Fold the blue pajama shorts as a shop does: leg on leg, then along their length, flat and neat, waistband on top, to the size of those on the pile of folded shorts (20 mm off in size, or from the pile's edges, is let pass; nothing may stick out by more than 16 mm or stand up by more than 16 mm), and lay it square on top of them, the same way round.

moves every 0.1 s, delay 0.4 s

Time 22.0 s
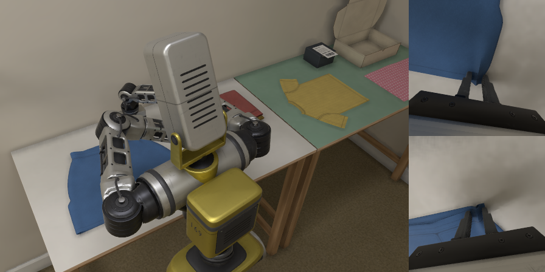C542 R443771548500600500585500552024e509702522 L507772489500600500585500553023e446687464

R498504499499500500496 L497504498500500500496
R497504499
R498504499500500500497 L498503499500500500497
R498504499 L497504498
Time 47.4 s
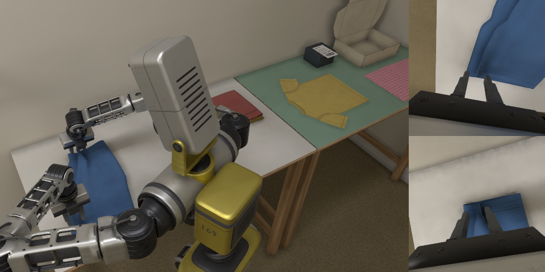C542 R395762516478592533585501553036e476695513 L413762435502600501585498553034e400695363

hold
hold
R499503499 L500504501
R499506499 L501509502499500500500
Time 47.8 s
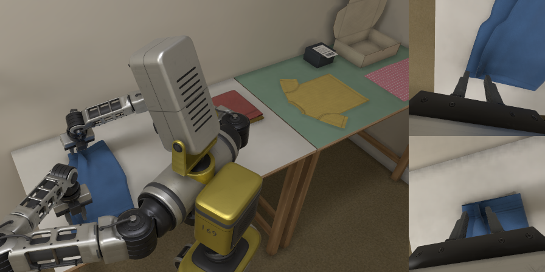C542 R395763516479592533585501553039e476696513 L414763435500600500585500553034e400696365

R499508499 L501511502
R498507500 L501509502
R499506500 L501507502
R499505500 L501507502
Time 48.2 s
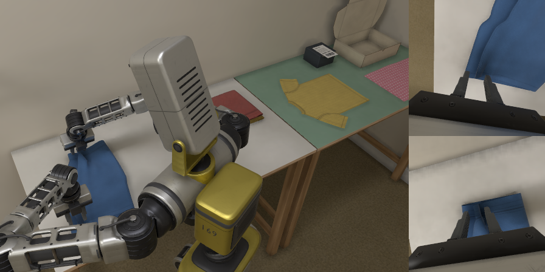C542 R395764516479592533585500553034e475696513 L414764435500600500585500553034e400696365

R499504499 L500505501500499499500
L500503501
R500501500 L500501500500500500500
hold
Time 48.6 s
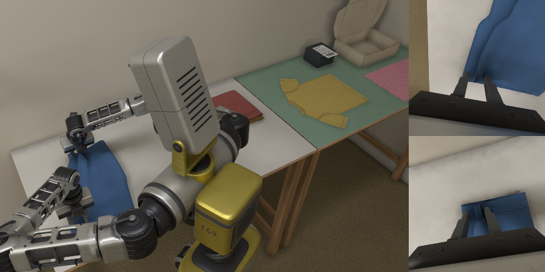C542 R395767516479592533585500553034e475698512 L414768436500600500585500553034e399698367

hold
R500500500500500500493 L500500500500500500493
hold
R500500500500500500493 L500500500500500500494
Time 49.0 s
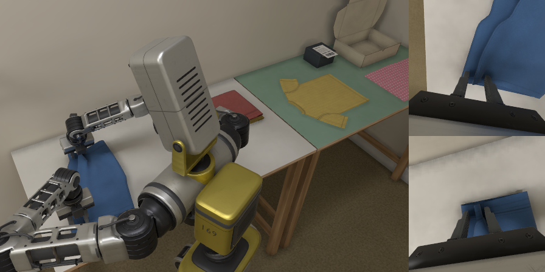C542 R395768516479592533585500553034e474698511 L414769436501600499585500553034e399699367

hold
R500499500500500500493 L500500500500500500493
hold
hold
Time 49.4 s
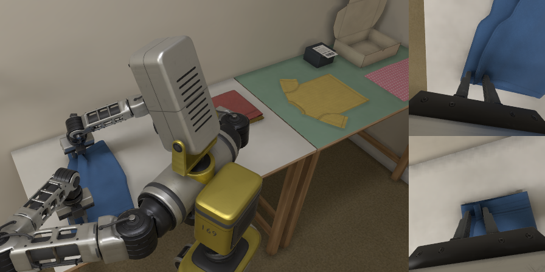C542 R395768516479592533585500553020e474699511 L414769436500600499585500553020e399699367

R500500500500500500495 L500500500500500500495
hold
L500500500500500500497
hold
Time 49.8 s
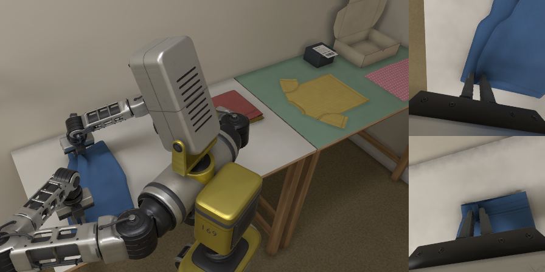C542 R395767516479592533585500553013e474698511 L414769436500600499585500553014e399699367

L500500500500500500506
hold
hold
L500500500500500500497
